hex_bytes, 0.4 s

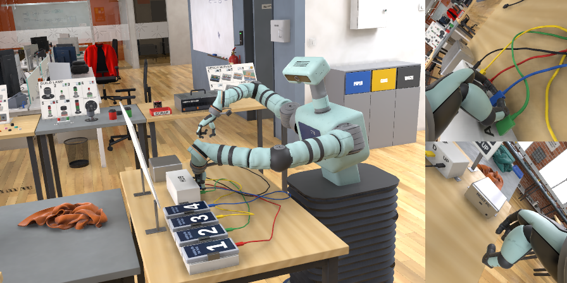R -59 565 2001, 0 100 0, -96 0 -28, 14, tips 14 21 90, 14 58 91, 6 36 62. L -80 662 1610, 3 100 -8, 27 -9 -96, 5, tips 17 -26 91, 15 -50 92, 5 -37 53. Base. Camera 696, -2 28 96, 100 5 0

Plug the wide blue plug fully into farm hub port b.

800804802800800800D448008008008008008008008008008077FD7FB800800800FFF800800800800800800800800800800800800
